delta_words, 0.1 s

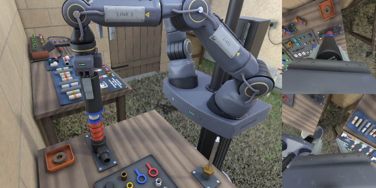R -146 174 760, 0 100 -1, -88 0 47, 48. L -158 276 480, 0 100 0, -13 0 99, 57. Base. Camera 556, 0 52 85, 100 0 0

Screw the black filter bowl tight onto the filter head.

R near 1 tipaway 0 open 1 L left 7 down 2 away 6 tipaway 0 close 10 B500500500
